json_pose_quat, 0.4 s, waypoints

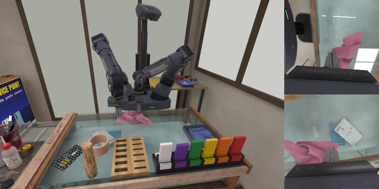R 430 -188 965, 0 0 -100, -6 -100 0, 5. L 371 -63 967, 0 0 -100, 100 0 0, 2. Base. Camera 1122 -107 1405, -91 8 -40, 8 100 2
{"right": {"position": [0.430, -0.188, 0.965], "rotation": [0.002, -1.000, 0.028, 0.001], "gripper": 0.005}, "left": {"position": [0.371, -0.063, 0.967], "rotation": [0.001, -0.708, -0.706, 0.001], "gripper": 0.002}, "base": [0.000, 0.000, 0.000]}

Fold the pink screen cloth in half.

{"right": {"position": [0.433, -0.188, 0.950], "rotation": [0.002, -0.993, 0.116, 0.002], "gripper": 0.037}, "left": {"gripper": 0.004}}
